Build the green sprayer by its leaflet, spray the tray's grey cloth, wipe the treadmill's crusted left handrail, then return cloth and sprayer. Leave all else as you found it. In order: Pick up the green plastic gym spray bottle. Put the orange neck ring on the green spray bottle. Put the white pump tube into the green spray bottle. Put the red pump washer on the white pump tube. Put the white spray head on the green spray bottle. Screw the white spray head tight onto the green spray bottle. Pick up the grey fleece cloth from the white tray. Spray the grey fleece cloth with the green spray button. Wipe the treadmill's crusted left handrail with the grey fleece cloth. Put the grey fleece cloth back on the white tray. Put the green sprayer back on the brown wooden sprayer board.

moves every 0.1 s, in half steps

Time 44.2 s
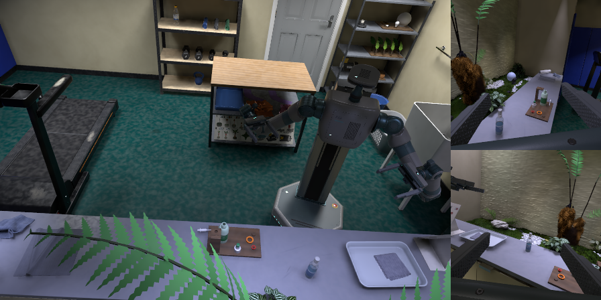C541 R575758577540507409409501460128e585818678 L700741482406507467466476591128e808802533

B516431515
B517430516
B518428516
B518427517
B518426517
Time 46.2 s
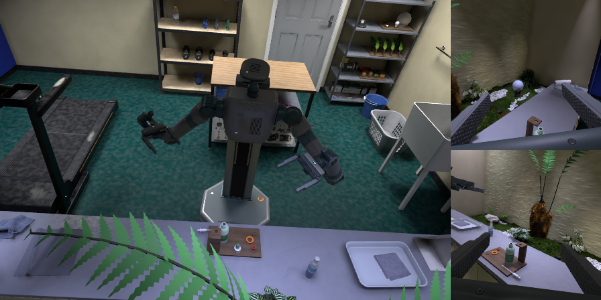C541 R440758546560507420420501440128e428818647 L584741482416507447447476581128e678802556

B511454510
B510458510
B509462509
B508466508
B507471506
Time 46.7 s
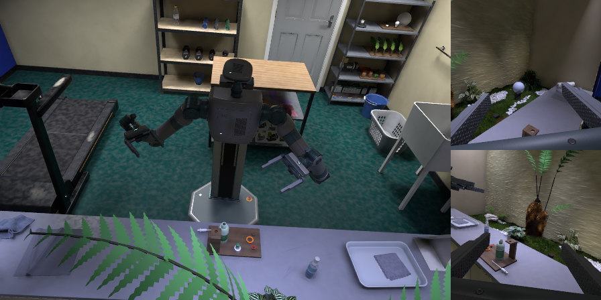C541 R421758539563507423422501437128e405818639 L567741480418507444444476579128e659802557

B506475505
B505480504
B504484504
B502489503
B501493502
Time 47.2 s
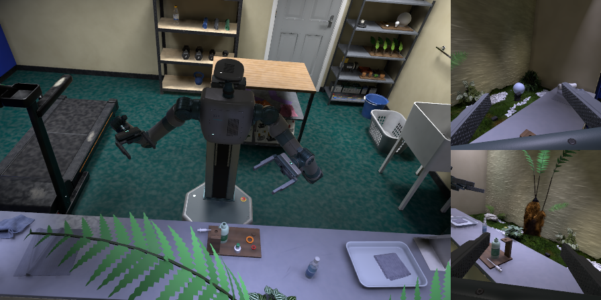C541 R412758535564507424423501436128e395818635 L559741479419507442443476578128e649802557

hold
hold
hold
R519508493502500501500 L497512501506498494496
R538522481503500502495 L488530500515498488486
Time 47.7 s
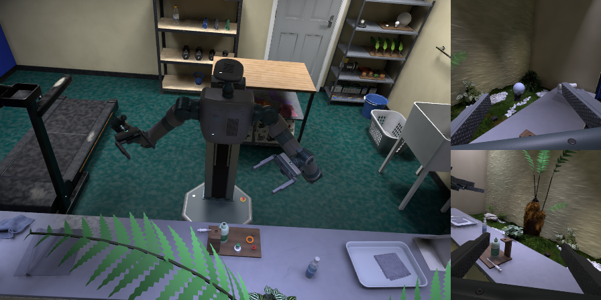C541 R413758535564507424423501436128e394818635 L559741479419508442442475578124e649801557

R566542466504498505500 L479554499526494478500
R585560452506498506497 L473574497534492469490
R594572439507498507500 L472586496540488464500
R592580430507498507497 L472590496541488462491
R590580429506498509500 L472590499542486460500
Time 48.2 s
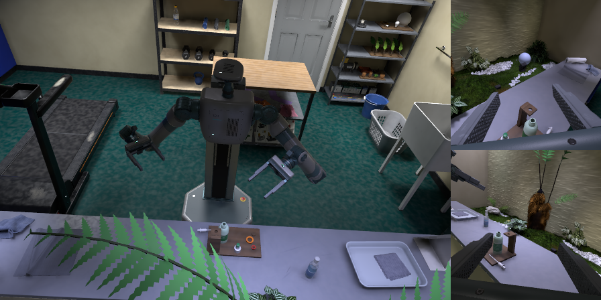C541 R429771524565513425424501435117e399823632 L553756478427537443432471568095e650793549

R590580429506498509497 L472590499540484459490
R595578433507500507500 L474588500539482458500
R598576432507500507497 L474588500537480460490
R604574438507500507500 L476586501536480459500
R609570441507498507497 L477584502536478459491e431460418
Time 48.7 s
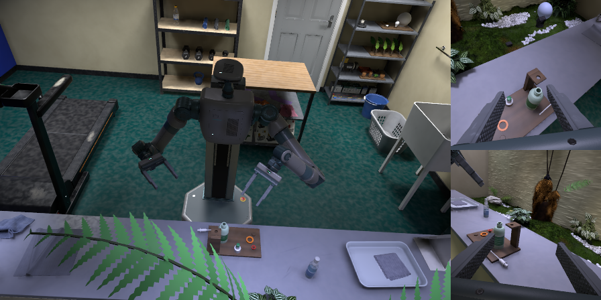C541 R448787509565520426425500434111e408830622 L547775477450571450417477550075e640785532

R613566449507498507500e570540438 L477582502534478458500e439442421
R617562454507498507497e579538439 L477582502532476457490e444428424
R621558459508498510500e587536442 L477580502530476457500e442422427
R625556461508498510497 L482576503529476459500e439428435
R628554463509498508500 L488552504519484470500e454448454
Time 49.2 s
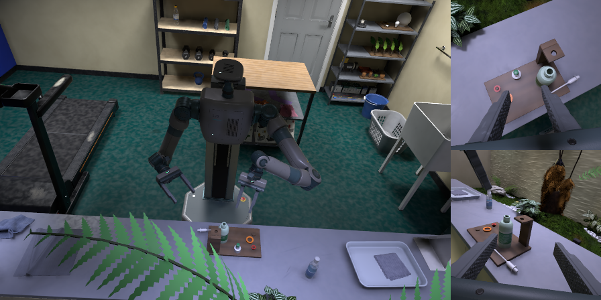C541 R472801498565527428426500433102e424838611 L542793477483591463405495532056e627771516

R627554465507498507496
R627556465509498508500
R625556464509498508497 L501498503
R621560459509498508500
R612560455507498507500
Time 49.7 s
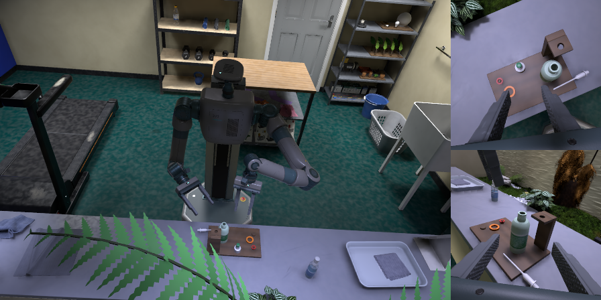C541 R498813490564534431427500432095e445843602 L542796477491594467404501528056e624767513

R578546467
R541524484
hold
L498498503
hold
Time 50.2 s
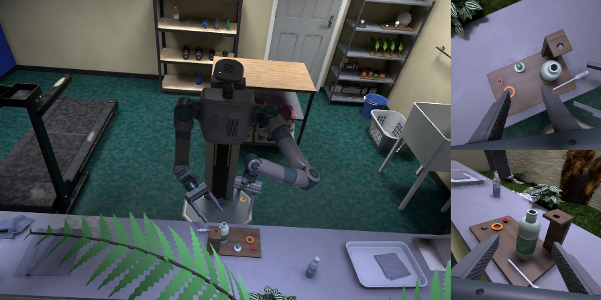C541 R508819485563537432427500432095e453843599 L542796477491594467404500528056e624768513

hold
hold
L499498502500498500500
R496496502 L498498503
hold
hold
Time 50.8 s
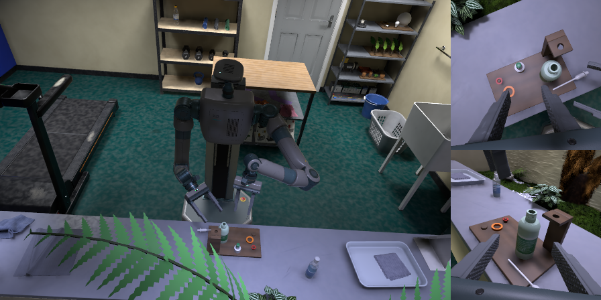C541 R508819485564537432427500432095e453843599 L542797477491594467404500527056e624768513

hold
hold
R507502493500498500494
R515510481500498500482
R528518463
R539526449e539496465 L499498502
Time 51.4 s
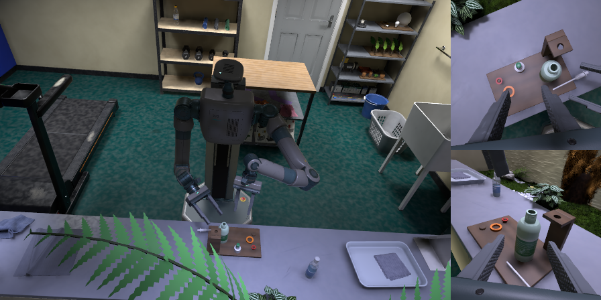C541 R511821481564537433428500431077e454843596 L541797477491594467404500527056e623768513

R548528443
R551530442
R552528445
R548528450
R543524459
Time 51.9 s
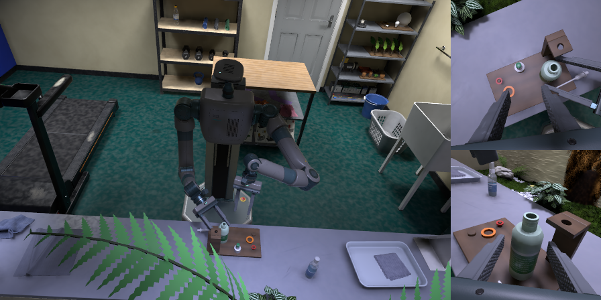C541 R521827469564537433428500431077e462842589 L541797477491594467404500527056e623768513

R531518470
R518510483
hold
hold
hold
R499498502500500500460
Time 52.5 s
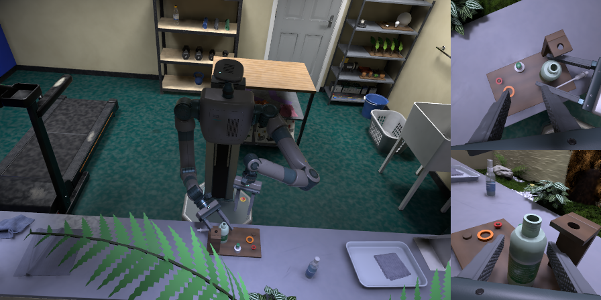C541 R525829466564537433428500431077e465841586 L541796477491594467404500528056e623768513

R499498502500500500460
R499498502500500500460
R499498502500500500490
R499498502500500500490
R499498502500500500490
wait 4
R497492505 L515534502500498500500e532490513
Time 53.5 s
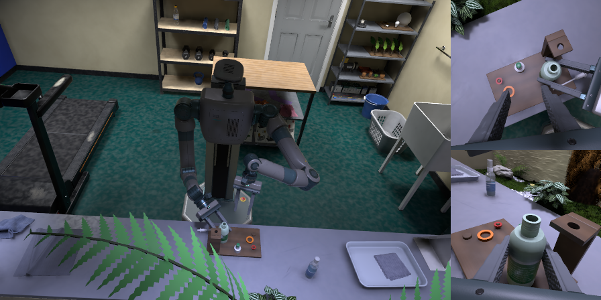C541 R525829466564537433428500431053e465841586 L542797477491594467404500527056e623768513

R492484509 L531570503499494502500e558484528
R473476528 L546600503499490502500e571500541
R452472545 L549608505499490502500
R430472555 L549610505499490502500
R413474551500502500500 L546610506497490501500
